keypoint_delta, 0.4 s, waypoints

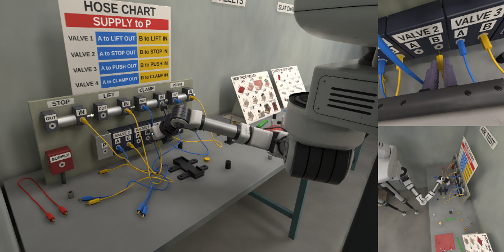R -135 411 890, -50 66 56, 75 1 66, 11. Base. Camera 504, 1 36 93, 100 -2 0

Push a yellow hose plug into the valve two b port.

R492501512507501506492501492 B500500500
